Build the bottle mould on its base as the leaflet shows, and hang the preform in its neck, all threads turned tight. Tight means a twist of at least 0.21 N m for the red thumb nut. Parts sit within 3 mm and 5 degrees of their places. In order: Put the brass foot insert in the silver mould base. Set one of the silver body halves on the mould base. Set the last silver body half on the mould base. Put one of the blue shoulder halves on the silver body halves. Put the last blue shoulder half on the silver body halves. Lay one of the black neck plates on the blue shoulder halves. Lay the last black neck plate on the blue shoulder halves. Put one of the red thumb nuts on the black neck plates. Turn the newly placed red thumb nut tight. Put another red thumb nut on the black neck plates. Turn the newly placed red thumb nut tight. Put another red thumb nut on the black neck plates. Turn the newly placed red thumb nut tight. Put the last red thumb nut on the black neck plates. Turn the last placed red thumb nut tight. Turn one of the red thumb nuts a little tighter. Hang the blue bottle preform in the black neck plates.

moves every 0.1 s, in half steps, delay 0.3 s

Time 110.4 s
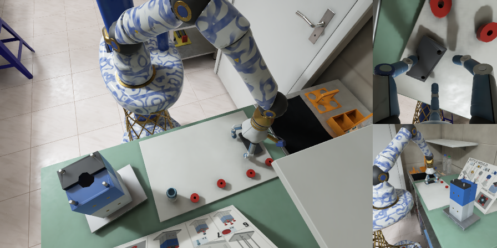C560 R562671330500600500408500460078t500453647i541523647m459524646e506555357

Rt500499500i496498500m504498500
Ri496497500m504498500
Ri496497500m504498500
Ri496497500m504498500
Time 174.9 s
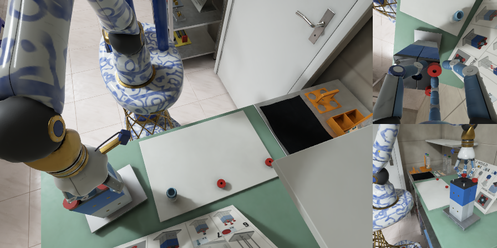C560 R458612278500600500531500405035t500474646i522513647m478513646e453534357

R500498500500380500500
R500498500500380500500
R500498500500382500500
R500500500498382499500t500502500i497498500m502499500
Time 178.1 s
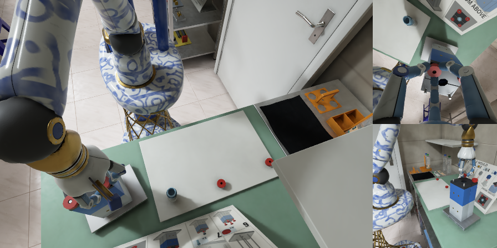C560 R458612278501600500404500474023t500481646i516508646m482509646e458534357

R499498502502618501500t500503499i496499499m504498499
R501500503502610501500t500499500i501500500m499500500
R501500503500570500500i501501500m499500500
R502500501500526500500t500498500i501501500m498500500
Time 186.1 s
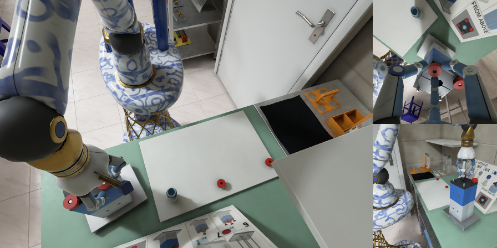C560 R458613278500600500428500431035t500474646i522513646m477512647e457533357

R498500499500380500500
R500500500500380500500
R502500501500382500500
R500500500500382500500
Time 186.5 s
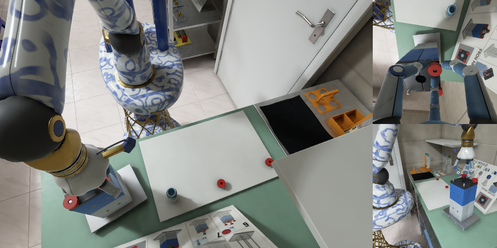C560 R458613278500600500509500400035t500474646i522513646m477512647e454533357

R500498500500382500500
R500500500500382500500
R499500502500380500500
R500500500498382499500
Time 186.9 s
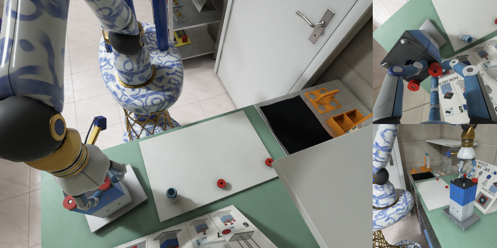C560 R458613278500600500583500445035t500474646i522513646m477512647e451534357

R500500500498380499500t500502500i498499500m503499500
R500500500500380500500t500504500i496498500m505498500
R500498500500382500500
R500498500498382499500t500504500i496498500m505497500e477504498
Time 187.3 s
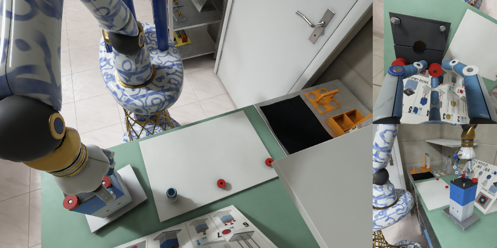C560 R458613278500600500595500531035t500474646i522513646m477512647e448534357

R497500501498398499500t500504500i496498500m500500499
R497500501500480500500t500504500i501500500
R500500500500570500500t500501499i498498499m505498498
R502500501500612500500t500505497i492495496m513494495
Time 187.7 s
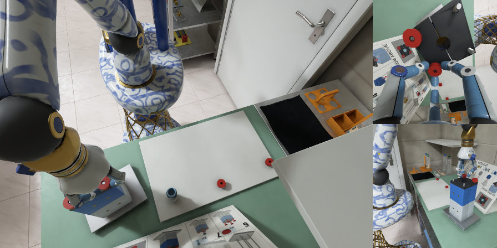C560 R458612278500600500535500594028t500478646i519512646m481511647e444534356

R500500500502618501500t500510495i484492492m518489492
R498500499502618501500t500512495i483492491m517489491
R498500499500620500500
R498498499500620500500m515488492
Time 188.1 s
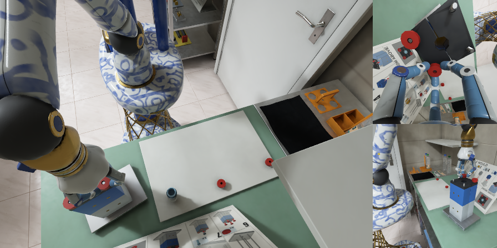C560 R458613278500600500559500580025t500480646i518510646m482511646e445534357

R498498499502620501500
R498500499502618501500i483493492
R498500499500618500500
R498500499500620500500
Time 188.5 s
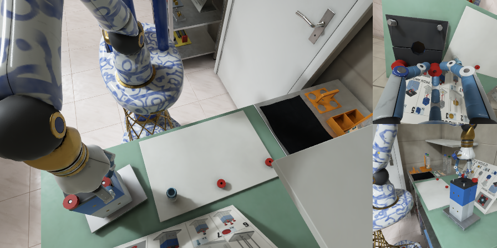C560 R458613278500600500599500515023t500481646i517510646m484512646e448534357

R498500499500620500500
R498500499500620500500
R497500501500620500500i483494491m514487492
R498500499500618500500
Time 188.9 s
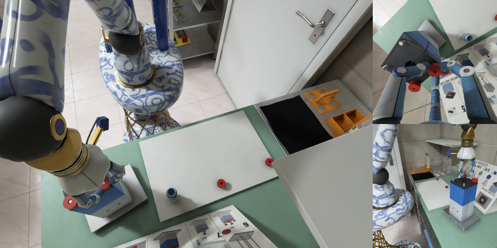C560 R458613278500600500566500424023t500481646i517510646m484511646e452534357

R498500499500618500500
R497500501501620498500
R497500501501620498500
R497500501500618500500
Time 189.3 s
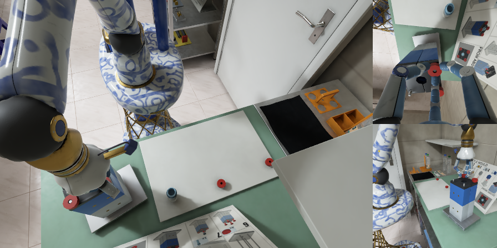C560 R458613278500600500482500402023t500480646i517510646m483510646e455533357

R499500502500618500500
R499500502500620500500e508500501
R500500500500620500500
R500500500500620500500
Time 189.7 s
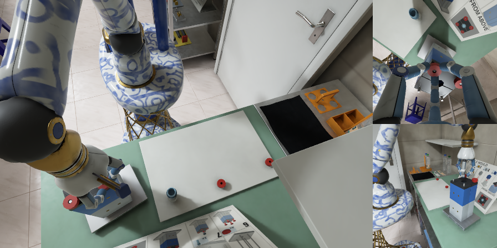C560 R458613278500600500412500453023t500480646i516510646m483510646e458534357

R500500500500620500500t500509496i488496495m511492494
R500500500500620500500t500503499i496498499m504497499
R500500500500610500500t500499500i501500500m500501500
R500500500499568502500t500498500i501500500m499500500
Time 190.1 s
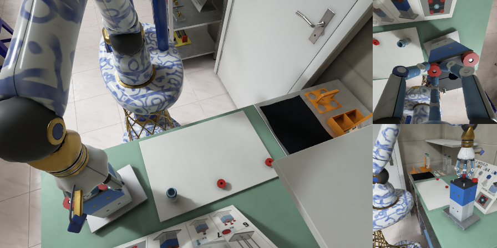C560 R457613278500600500408500540023t500480646i516510645m483509646e461534357

R500500500499524502500t500498500i501501500m499500500
R500500500500504500500t500498500i502501500m498500500
Rt500497500i503502500m497500500
Ri502501499m497500499
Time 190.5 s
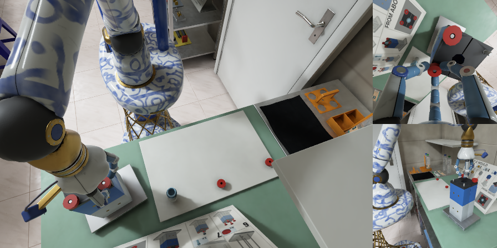C560 R457613278500600500459500591026t500479646i518510646m482511647e464534357

hold
R500500500500488500500i501501500m498501500
R500500500500446500500i502501501
R500498500500402500500t500499500
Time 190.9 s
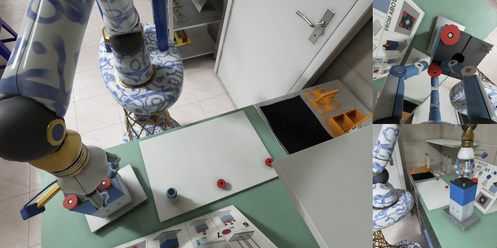C560 R458613278500600500461500592032t500476646i520512646m479512647e464534357

R500498500500384500500m500501500
R500500500500380500500
R500500500500380500500
R500500500500380500500
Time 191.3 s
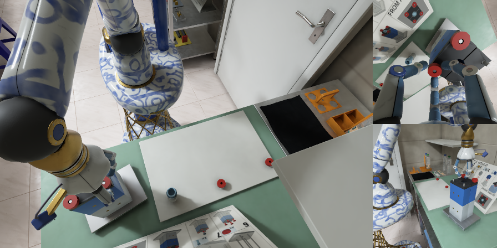C560 R458613278500600500429500571034t500475646i521512646m477512647e462534357

R500500500500382500500
R498500499500382500500
R497498501500380500500
R500498500500380500500
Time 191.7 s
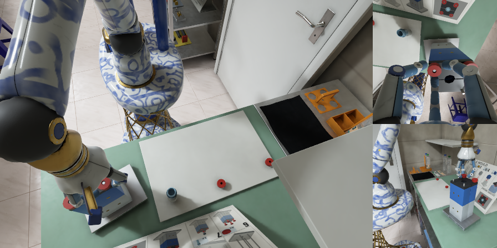C560 R458613278500600500401500488035t500474646i522513646m478513647e459534357

R502500501500380500500
R500500500500380500500
R498500499500382500500
R500500500500382500500
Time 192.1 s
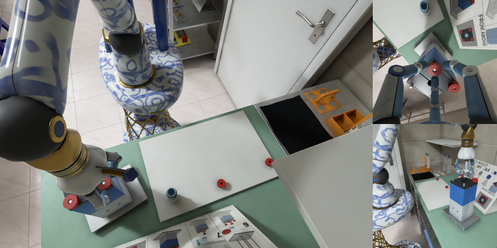C560 R457613278500600500447500415035t500474646i522513646m478513647e456533357

R500500500500382500500i501500500
R500498500500380500500
R500498500500380500500
R500500500500382500500
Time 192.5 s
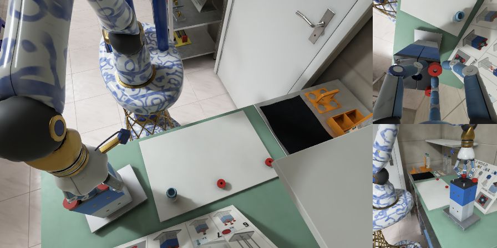C560 R458613278500600500533500406035t500474646i522513646m478513647e453533357

R500500500500380500500
R499500502500382500500
R499500502500382500500
R500500500500380500500t500503500i497499500m503498500
